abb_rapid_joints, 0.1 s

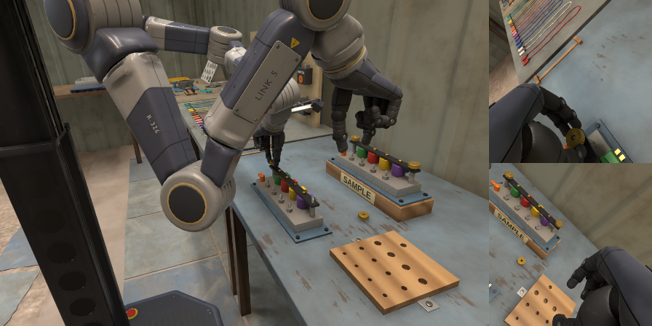R joints 50 36 -17 111 37 -110 -19, 441 -354 251, 0 0 -100, 99 17 0, 23, tips 15 21 124, 15 73 125, 7 44 74, -10 40 66, -21 39 59. L joints -17 76 -104 59 71 -106 159, 441 -27 86, 0 0 -100, -15 -99 0, 17, tips 16 -29 124, 23 -62 126, 6 -61 125, -10 -43 56, -22 -42 51. Torso joints 635. Base. Camera 130 -728 425, 28 87 -41, 94 -33 -5
T_ROB_R: MoveAbsJ [49.6,35.6,-17.1,111.1,36.6,-110.3,-18.9], vmax, fine, tool0;
T_ROB_R: g_MoveTo 22.5;
T_ROB_R: Set_thumb [15.4,21.0,124.1];
T_ROB_R: Set_index [15.2,73.4,125.3];
T_ROB_R: Set_middle [6.6,43.6,73.7];
T_ROB_R: Set_ring [-10.1,39.9,65.9];
T_ROB_R: Set_little [-21.3,38.7,59.3];
T_ROB_L: MoveAbsJ [-16.6,75.7,-103.8,58.5,71.5,-105.7,159.4], vmax, fine, tool0;
T_ROB_L: g_MoveTo 16.9;
T_ROB_L: Set_thumb [15.6,-29.3,124.3];
T_ROB_L: Set_index [23.3,-61.8,125.6];
T_ROB_L: Set_middle [5.7,-60.7,124.9];
T_ROB_L: Set_ring [-10.3,-42.9,56.0];
T_ROB_L: Set_little [-22.0,-41.9,50.7];
Set_torso [635.3];
Set_base [0.0,0.0,0.0];

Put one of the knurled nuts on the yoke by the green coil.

T_ROB_R: MoveAbsJ [49.5,35.7,-17.1,110.9,36.6,-110.3,-18.8], vmax, fine, tool0;
T_ROB_R: g_MoveTo 22.4;
T_ROB_R: Set_thumb [15.2,21.1,124.1];
T_ROB_R: Set_middle [6.6,43.5,73.0];
T_ROB_R: Set_ring [-10.1,39.8,65.8];
T_ROB_R: Set_little [-21.1,38.8,59.4];
T_ROB_L: MoveAbsJ [-11.8,79.1,-111.2,73.6,62.8,-96.8,145.0], vmax, fine, tool0;
T_ROB_L: g_MoveTo 1.9;
T_ROB_L: Set_thumb [16.6,-41.3,121.3];
T_ROB_L: Set_index [22.3,-52.8,122.6];
T_ROB_L: Set_middle [5.7,-57.4,123.6];
T_ROB_L: Set_ring [-10.4,-43.2,55.9];
T_ROB_L: Set_little [-21.3,-41.1,51.2];
Set_base [0.0,-0.1,0.0];
